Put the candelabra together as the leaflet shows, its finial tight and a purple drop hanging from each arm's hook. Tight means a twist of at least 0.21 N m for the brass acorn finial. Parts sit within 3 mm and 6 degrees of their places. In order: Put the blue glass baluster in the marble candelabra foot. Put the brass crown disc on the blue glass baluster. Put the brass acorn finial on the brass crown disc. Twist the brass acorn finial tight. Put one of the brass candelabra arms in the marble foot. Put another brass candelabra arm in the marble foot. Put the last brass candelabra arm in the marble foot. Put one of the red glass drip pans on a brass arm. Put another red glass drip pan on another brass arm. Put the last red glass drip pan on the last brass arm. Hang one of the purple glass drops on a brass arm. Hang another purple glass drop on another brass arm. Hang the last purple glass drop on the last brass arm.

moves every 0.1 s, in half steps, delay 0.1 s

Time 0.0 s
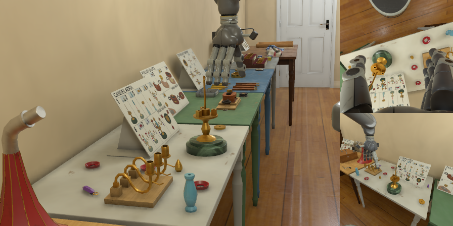C514 R550560623500600500441500420153t500408676i530590678m500590678r470590678e635457587

hold
Ri500503499r500503499
Ri500513494r500513494
Ri500520490r500520490
Ri500528482r500528482
Ri500522485r500522485
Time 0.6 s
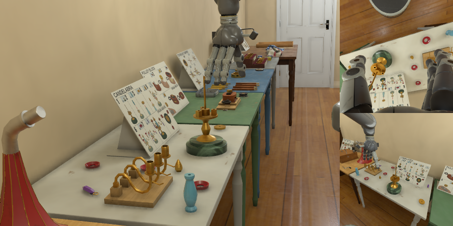C514 R550560623500600500441500420153t500408676i530609669m500590678r470609669e635457587

Ri500515489r500515489
Ri500508494r500508494
hold
Rt500501500m500499500
R498498497t500509500m500491500
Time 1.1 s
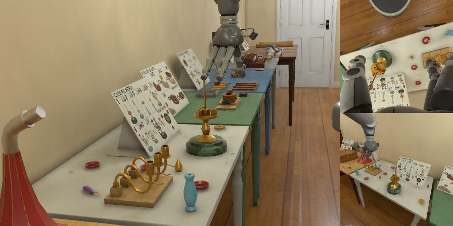C514 R550560623500600500441500420153t500407676i530625657m500590678r470625657e635457587

R497494490t500512500m500488500
R491494480t500511500m500489500
R485500470t500509499m500490499
R481508458t500508499m500489499
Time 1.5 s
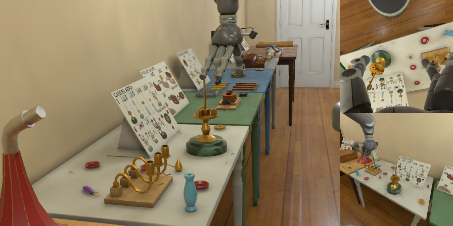C514 R548560619500600500441500420135t500419676i530625657m500577679r470625657e635457587

R476514449500498500500t500507500m500489500
R473518444500496500500t500507500m500488500
R472522442500494500500t500507500m500488500
R472524440500494500500t500508500m500488500
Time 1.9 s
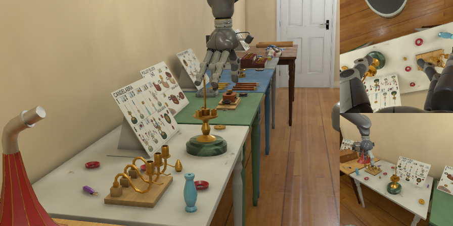C514 R542564606500600500443500418110t500428676i530625657m500562678r470625657e631458585

R473524441498494501500t500508500m500488500
R473526441499494503500t500508500m500488500
R472528442501494502500t500509500m500488500
R471528441500494500500t500509500m500488500
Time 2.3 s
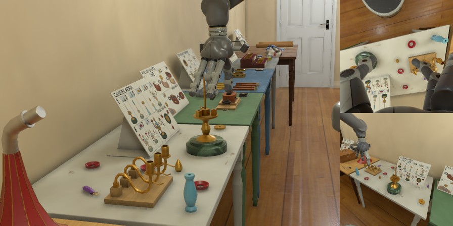C514 R535570593500600501446500416088t500437676i530625657m500548678r470625657e625460584

R472528442498494501500t500510500m500488500
R473528444498494501500t500510500m500488500
R474528443500494500500t500510500m500495500
R472528442500494500500t500511500m500495500
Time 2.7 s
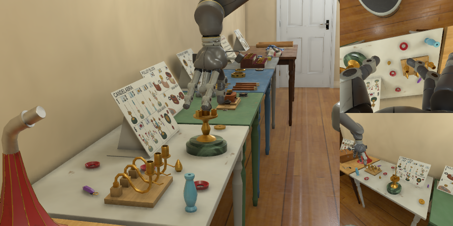C514 R530575582501600500450500414067t500446676i530625657m500536678r470625657e619462583

R472530442499494503500t500511500m500496500
R473530444499494503500t500512500
R474530446498492501500t500512500
R473530444500492500500t500504499i500499501m500494499r500499501
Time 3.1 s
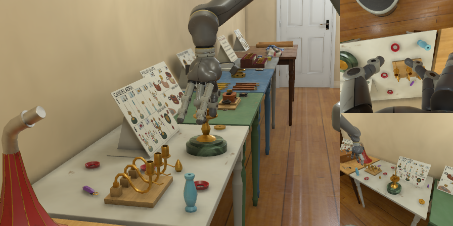C514 R523583568500600500455500411048t500460676i530625657m500531678r470625657e609468580

R473532444500494500500t500513496i500496503m500479493r500496503
R473532444499494503500t500503499i500499500m500497499r500499500
R474534446499494503500t500513497i500498502m500488496r500498502
R474534446498494501500t500500502i500503497m500513504r500503497
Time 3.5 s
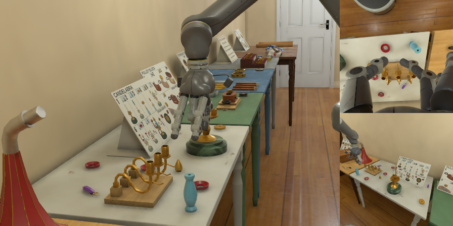C514 R517589557500600500458500409030t500467674i530622659m500520675r470622659e602472577

R472534447500494500500m500510503
R474536446501494502500t500496502
R476536449499494503500i500505496r500505496
R478534457i500505496r500505496
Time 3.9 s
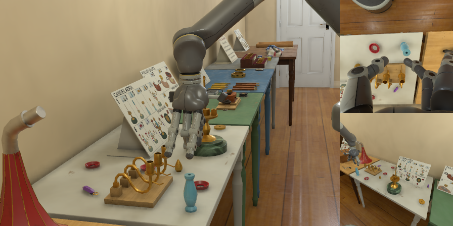C514 R510598543500600500463501407040t500467676i530620661m500530678r470620661e592481570

R482532464498498501500
R488528475i500502498r500502498
R495524487
R498522497
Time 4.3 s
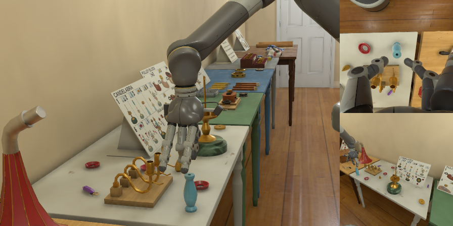C514 R507604538500600500464500407040t500467676i530625657m500530678r470625657e588485568

R500522500
R500516500500498500500
R500508500
hold
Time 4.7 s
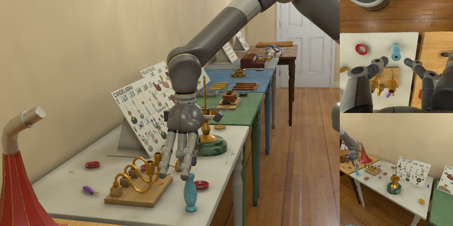C514 R507609537500600500465500406040t500467676i530625657m500530678r470625657e586488567

hold
R500502500
R500518500
R502536499
R500542500
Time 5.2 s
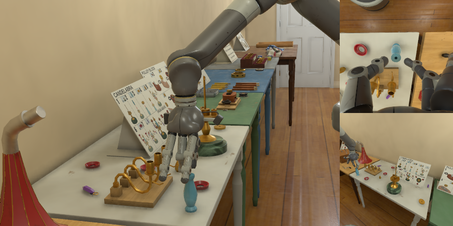C514 R507613537501600500465500406040t500467676i530625657m500530678r470625657e584490567

R500536500
R501524502e495508491
R501514502t500505500m500496500
R502508499m500495500
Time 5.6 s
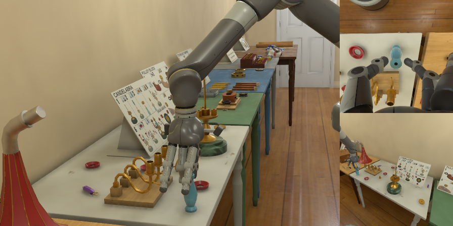C514 R507619537500600500465500406039t500468676i530625657m500530678r470625657e582492566

Rt500505500m500495500
R500502500t500505500m500495500
Rt500505500m500495500
Rt500505500m500495500
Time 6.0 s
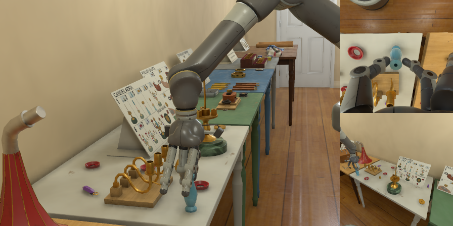C514 R507619537500600500465500406029t500473676i530625657m500525678r470625657e582493566

Rt500505500m500495500
Rt500505500m500495500
Rt500505500m500495500
Rt500503499m500496498
Rt500507497i500495504m500488495r500495504
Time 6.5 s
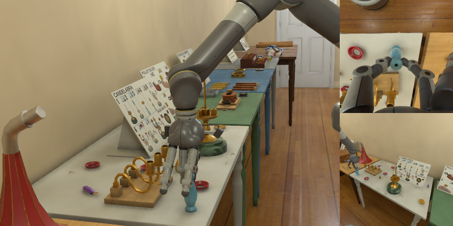C514 R507619537500600500465500406019t500478676i530625657m500520679r470625657e582493566

Rt500512495i500493506m500480491r500493506
R500498500t500514494i500493506m500478490r500493506
R500492500i500492506m500478491r500492506
R501486502t500514495i500492506r500492506
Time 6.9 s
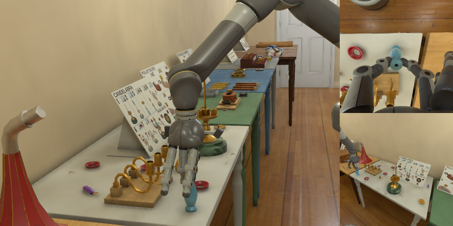C514 R507619537500600500465500406016t500479675i530618662m500518678r470618662e582493566

R501478502t500513495i500492506r500492506
R500470500i500492505r500492505
R500464500i500492505r500492505
R500464500i500492505r500492505
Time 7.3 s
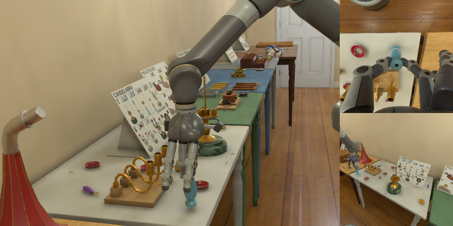C514 R507614537500600500465500406016t500479675i530608669m500518678r470608669e584491566

R500478500500502500500i500492505r500492505
R500492500
R503500501500500500500
hold
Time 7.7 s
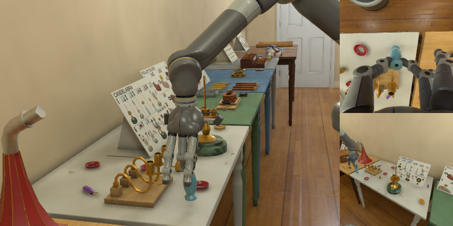C514 R507611537500600500464500407016t500479675i530600675m500518678r470600675e585488566

R501494502
R502472512
R510448529
R519428558
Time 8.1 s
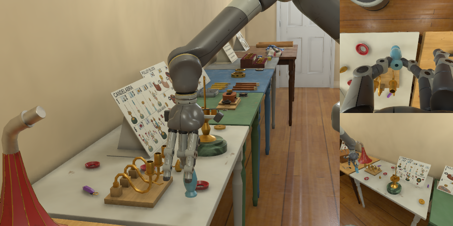C514 R508605540500600500464500407016t500479675i530599675m500518678r470599675e588485568

R528420581
R530418593
R532420597
R534422600499504498500
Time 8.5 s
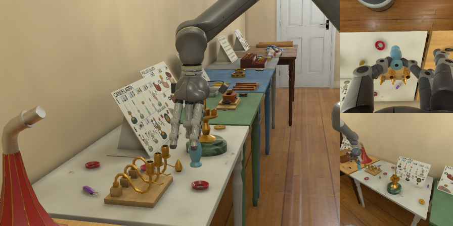C514 R515587560499600500464499407016t500479675i530599675m500518678r470599675e601473578

R535424602499508498500
R534426603499522498500
R534426603499538498500
R535428605499548498500
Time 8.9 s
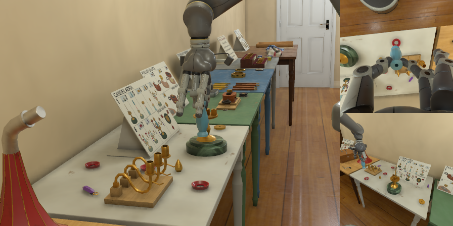C514 R522571582499600498449498414016t500480675i530599675m500518678r470599675e615465584

R535428605500550500500
R536430606500552500500
R536430604499552498500
R535432605499552498500
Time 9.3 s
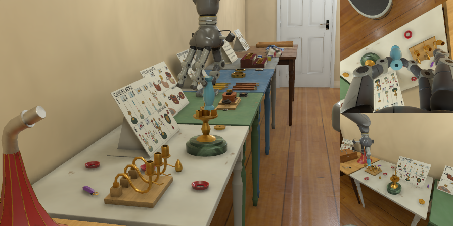C514 R529558602497600498423497436016t500479675i530599675m500518678r470599675e623461586

R536434606502552499500
R536436606502552499500
R536436606500552500500
R537438608500552500500
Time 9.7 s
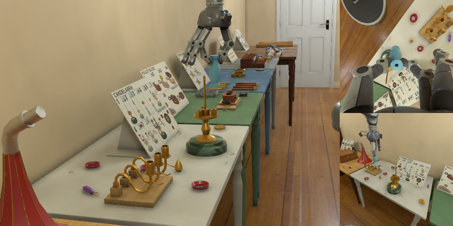C514 R538541629496600499403496477016t500480675i530599675m500518678r470599675e630459589

R538442610500550500500
R536448606500536500500
R533458598501520497500
R524478574501508497500
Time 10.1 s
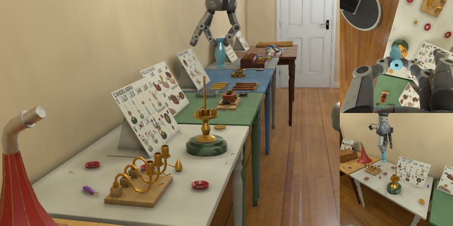C514 R546531650496600500400496503016t500480675i530599675m500518678r470599675e630459593

R515498547500502500500
R507504521
hold
hold
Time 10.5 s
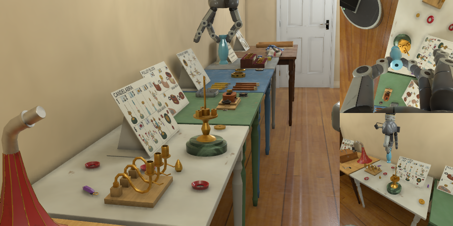C514 R549530659496600499400496506016t500480675i530599675m500518678r470599675e628461597

B501500500
B510500500
B525500500
B538500499
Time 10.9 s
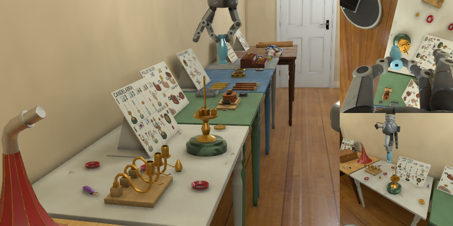C514 R545529661496600500400496506016t500479675i530599675m500518678r470599675e624461600

B544500499
B540500499
B528500500
B513500500
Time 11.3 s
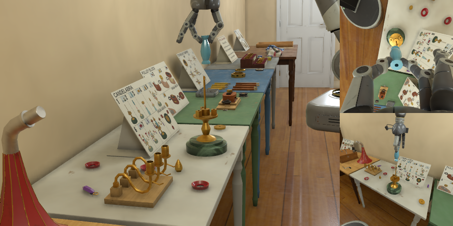C514 R531530672497600500400497506016t500480675i530599675m500518678r470599675e611461610

hold
hold
hold
hold
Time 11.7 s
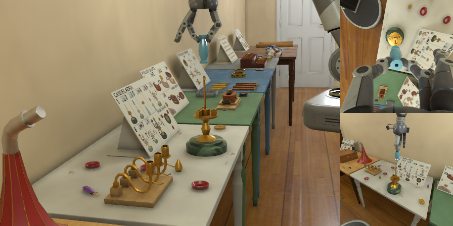C514 R531530672496600500400496506016t500480675i530599675m500518678r470599675e610461611

hold
hold
hold
hold
R500522500
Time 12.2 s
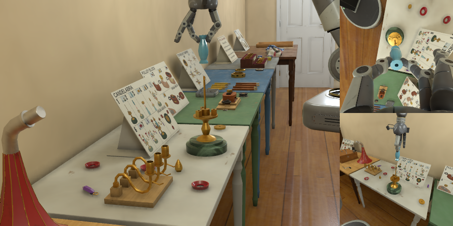C514 R531530672496600500400496506016t500480675i530599675m500518678r470599675e610461611

R499546498
R499548498
R501534497
R502514499
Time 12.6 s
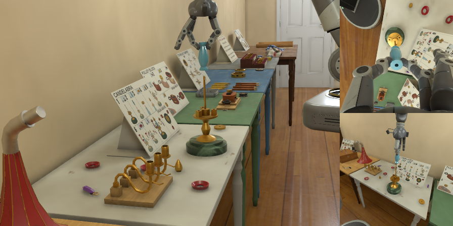C514 R531538672497600500400497506016t500480675i530599675m500518678r470599675e610461611

R502502499
hold
hold
R500508500
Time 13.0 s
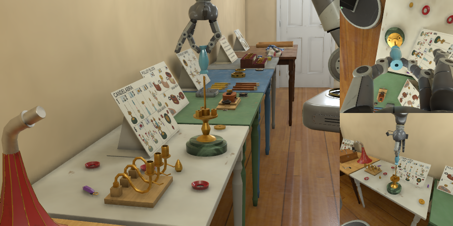C514 R531540672496600500400496506016t500480675i530599675m500518678r470599675e610461611

R500518500
R502524499
R502526499
R500540500
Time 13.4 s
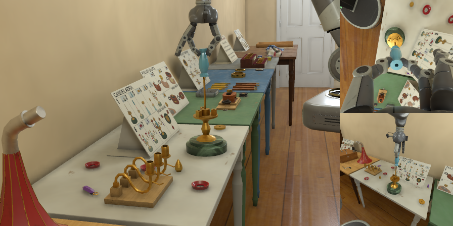C514 R531544672496600500400496506016t500480675i530599675m500518678r470599675e610461611

R500556500
R500566500
R500568500
R502570499
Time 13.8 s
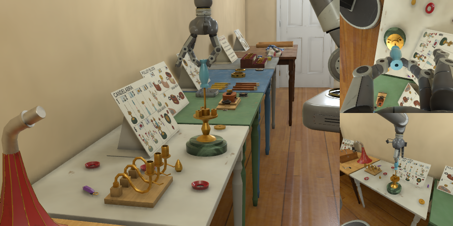C514 R531557672497600500400497506016t500480675i530599675m500518678r470599675e607463613

R503568501
R500558500
R500548500
R502534499
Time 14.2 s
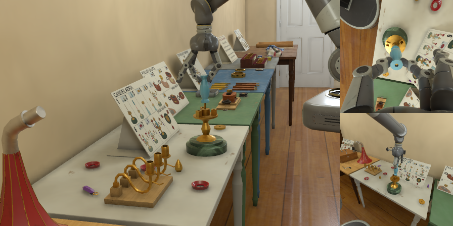C514 R531570672497600500400497506016t500480675i530599675m500518678r470599675e604464615

R503520501
hold
R500500500
hold
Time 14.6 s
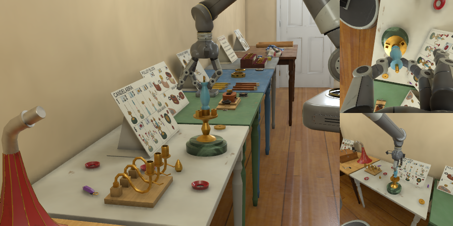C514 R531576672496600500400496506016t500480675i530599675m500518678r470599675e603465616

hold
Rt500507498m500489496
Rt500501500m500499500
Rt500498500m500501500
Rt500497500m500503500
Rt500496499m500503499
Rt500492500i500507496m500508500r500507496
Rt500490500i500514491m500510500r500514491
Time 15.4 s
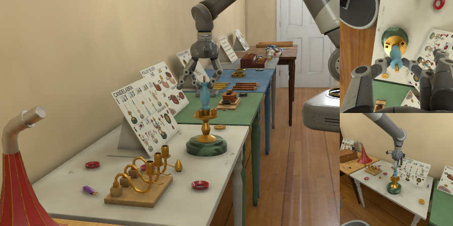C514 R531576672496600500400496506025t500475675i530600675m500523678r470600675e603465616

R500492500i500515491r500515491
R501472502i500514490r500514490
R504462511i500513490m500502500r500513490
R509476539i500510492r500510492
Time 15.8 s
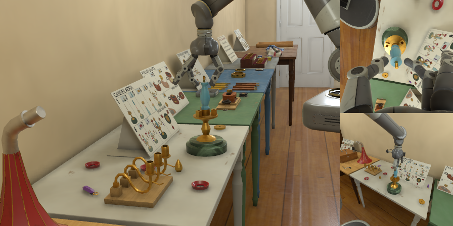C514 R531571673496600500400496506041t500467676i530617663m500531678r470617663e604464615

R510502570i500507494r500507494
R514530600
R519548616
R522558619499502498500i500502498r500502498
